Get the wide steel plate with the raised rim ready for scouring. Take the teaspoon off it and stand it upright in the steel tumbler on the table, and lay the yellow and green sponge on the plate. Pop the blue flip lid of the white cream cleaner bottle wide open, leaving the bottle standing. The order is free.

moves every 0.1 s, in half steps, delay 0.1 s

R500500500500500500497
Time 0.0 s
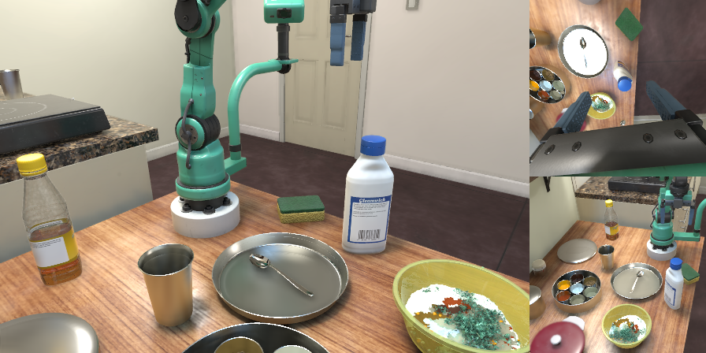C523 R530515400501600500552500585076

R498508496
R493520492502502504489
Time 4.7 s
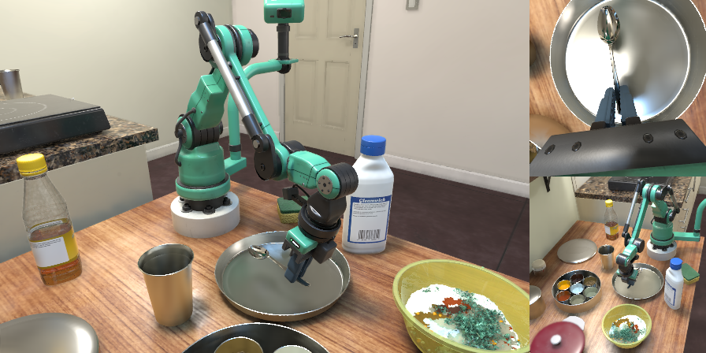C523 R506588365475595520574505567007

R465460469473524501500
R464460467470524500500
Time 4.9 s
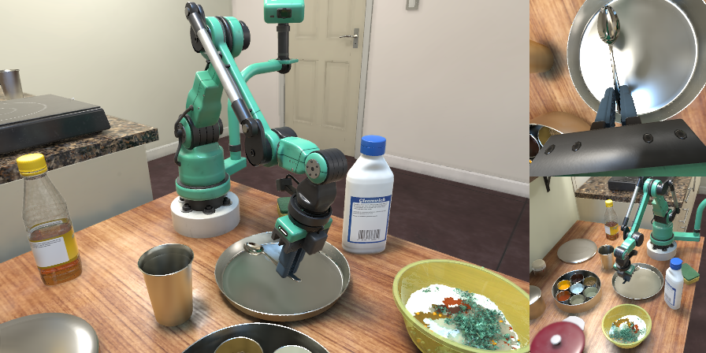C523 R502584362476596513580512559007

R463460470470524500500
R462458473471524502500
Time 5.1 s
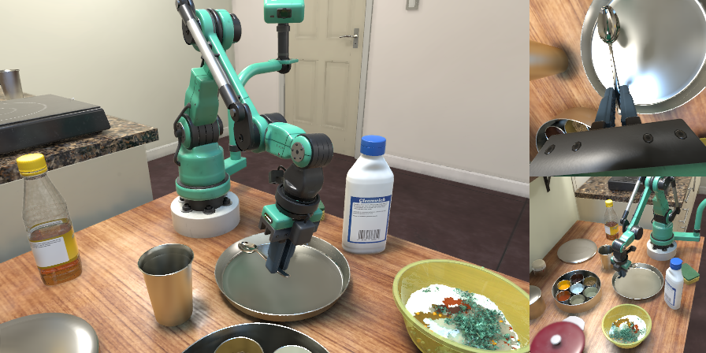C523 R499579359477597505585517551007

R463458474473524501500
R464458476473524501500
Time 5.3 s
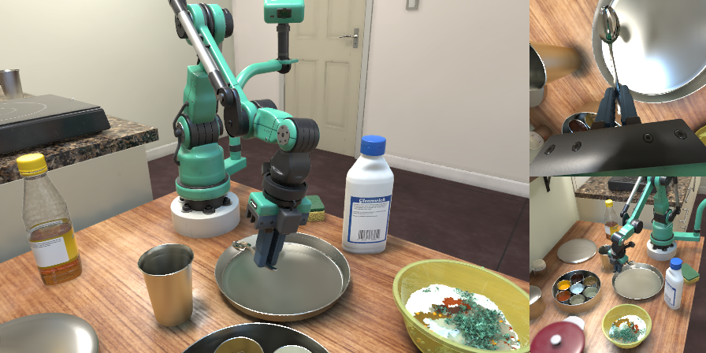C523 R495575356477597497589522541007

R464460479472524499500
R462458480470526500500
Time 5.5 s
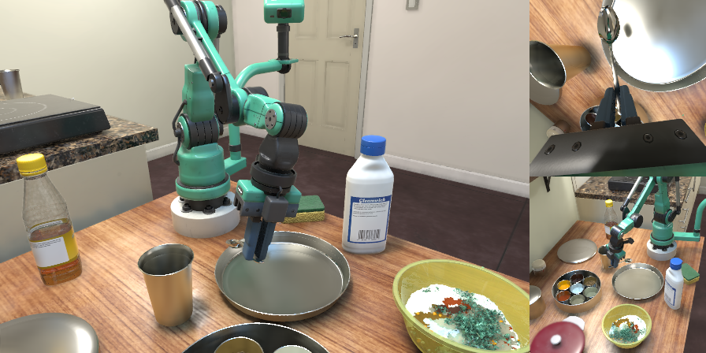C523 R491571353477597490592526531007

R461458482470526500500
R465458485473524501500
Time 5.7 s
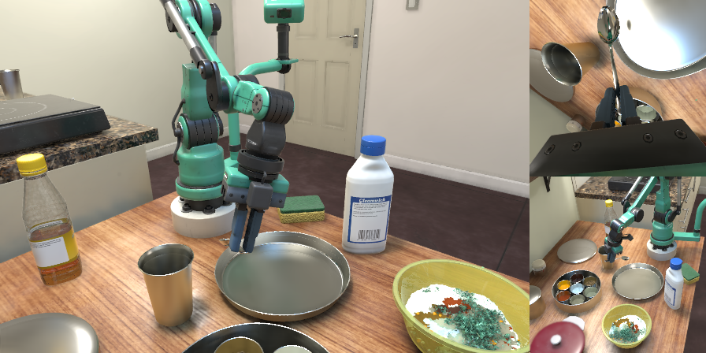C523 R487566352475595482594528519007

R463458486473524501500
R464460488473524501500
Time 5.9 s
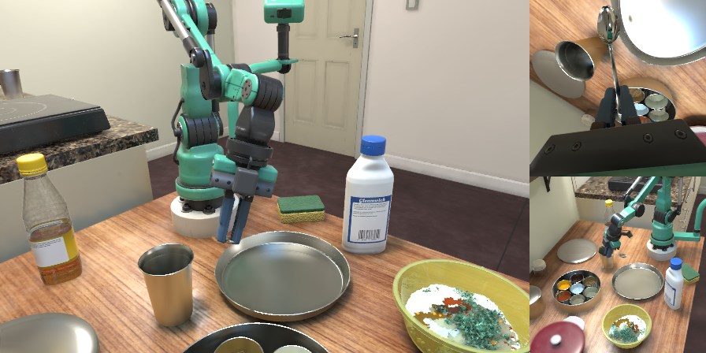C523 R483562350473593475595529508007

R463460490471526502500
R464460492471526502500
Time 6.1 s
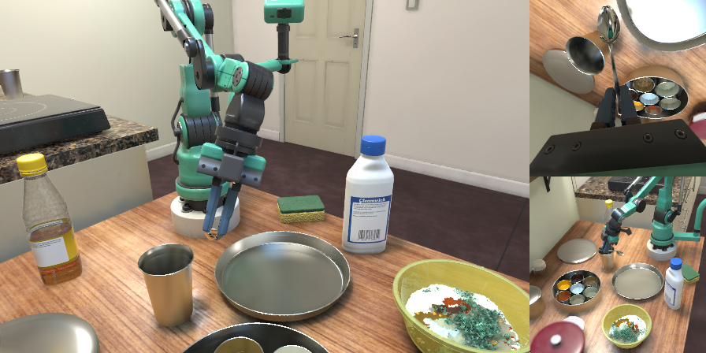C523 R479557349470590468595530495007

R467462493472524499500
R466464496472524499500
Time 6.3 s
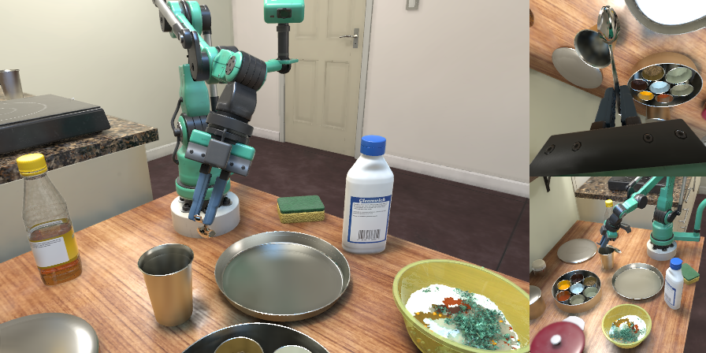C523 R475553348468586462595528484007

R467468497473524501500
R467472497473526501500
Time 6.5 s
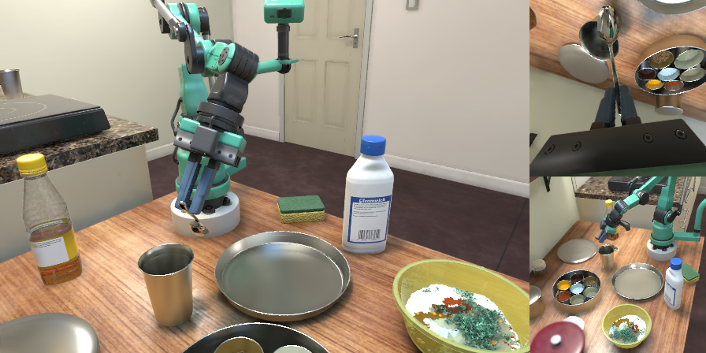C523 R472550348464582456593526473007

R468476499471526502500
R469480501471524502500
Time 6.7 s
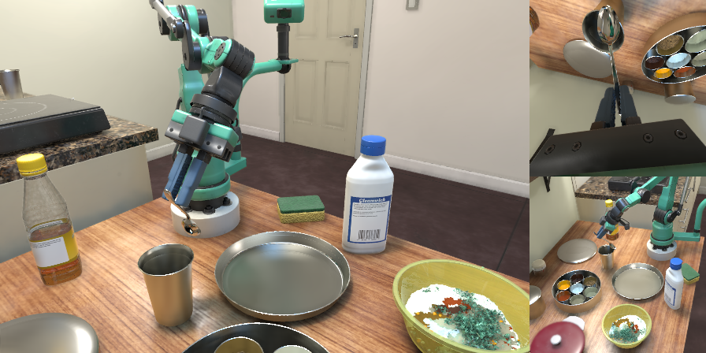C523 R468547348459577452589523461007

R472484504472524499500
R472488504472524499500
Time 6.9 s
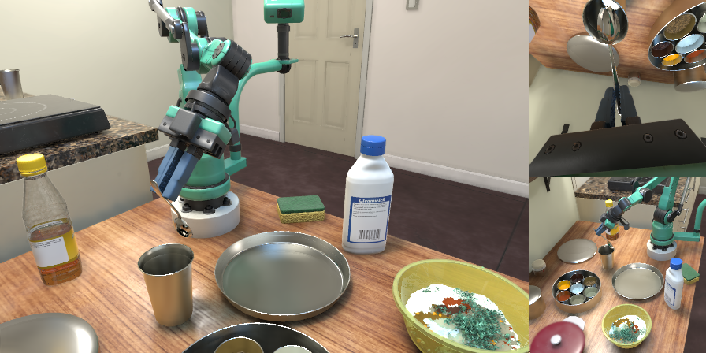C523 R465545348455572448586518452007

R473492505473524501500
R473494505473524501500
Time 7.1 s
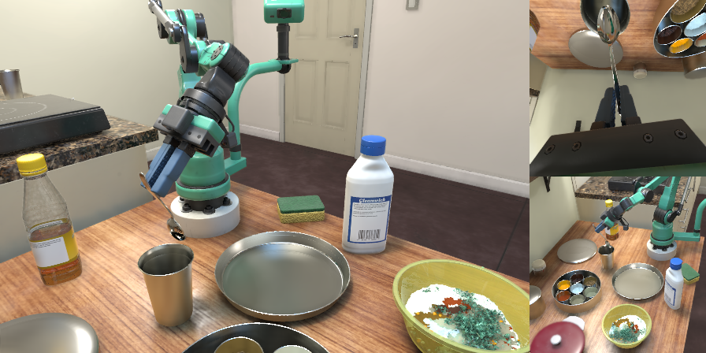C523 R463545348452568445582514445007

R476496506473524501500
R479496507475522500500
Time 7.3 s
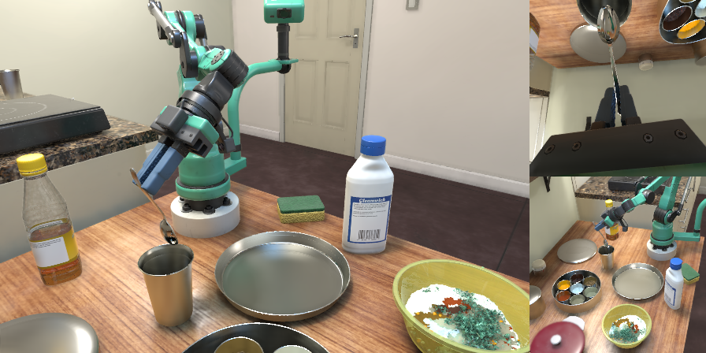C523 R460544349447563443577509437007

R485498506482518501500
R488498504488512499500
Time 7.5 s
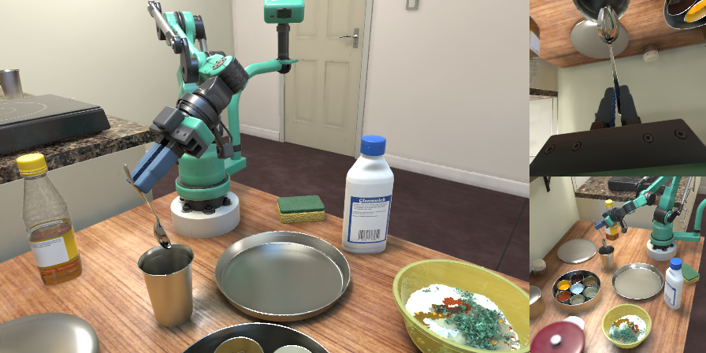C523 R458544350441557443571502430007

R494498501494506501500
hold
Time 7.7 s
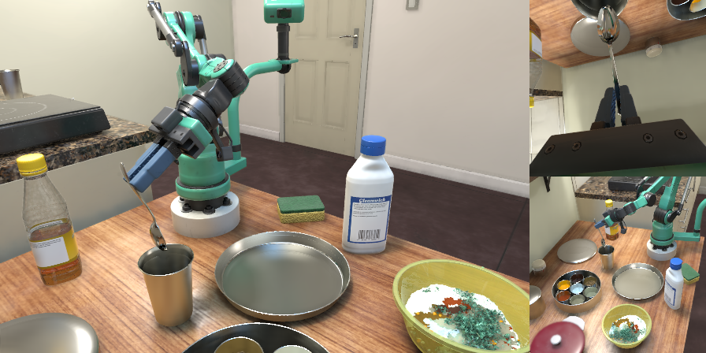C523 R457544350440556443569500428007

R500500500500500500500
hold
R500502500
R500514500
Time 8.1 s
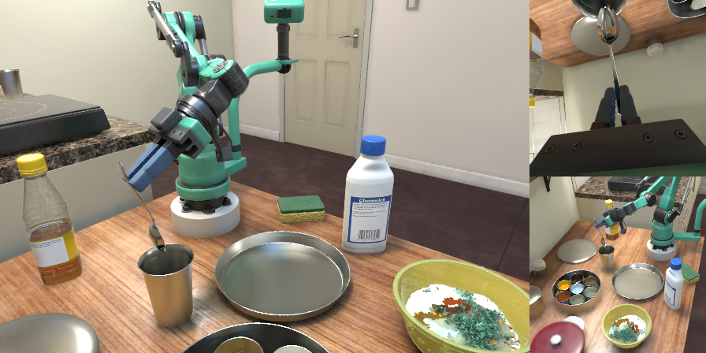C523 R457544350440556443569500428007

R500532500
R502554499
